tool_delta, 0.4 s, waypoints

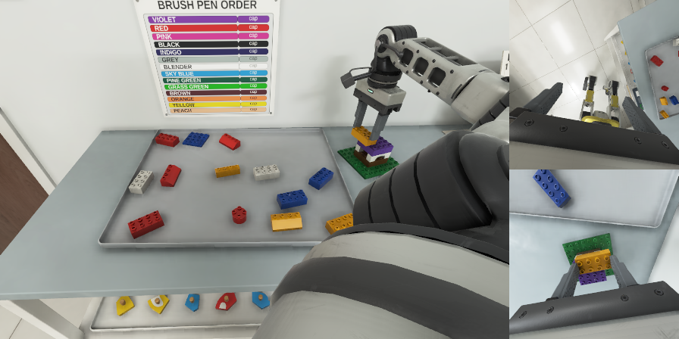R 293 343 564, 0 100 0, -33 0 94, 57. L -359 57 -6, 0 100 0, 60 0 80, 110. Base. Head -53 41. Camera 446, 0 65 76, 100 0 0

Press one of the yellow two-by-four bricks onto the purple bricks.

R500500516500500500497 L500500501 B500500500 E500500
